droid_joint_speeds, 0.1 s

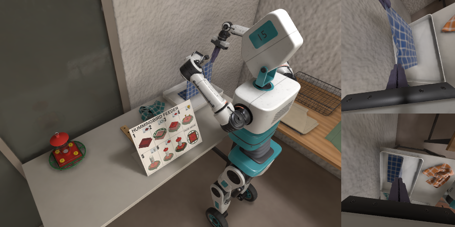R joints 116 35 -117 56 -52 83 -74, 609 -259 272, 10 29 -95, -99 2 -10, 2. L joints 126 11 -126 86 -73 39 -26, 609 -23 258, 51 -30 -81, -85 1 -53, 2. Torso joints 399. Base. Camera -314 923 1120, 56 -46 -69, -64 -77 0

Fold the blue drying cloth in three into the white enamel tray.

[0.00, 0.03, -0.05, 0.07, 0.01, -0.07, 0.00, 1.00, -0.05, -0.02, -0.03, -0.02, -0.05, -0.05, 0.03, 1.00, -0.005, 0.000, 0.000, 0.00]
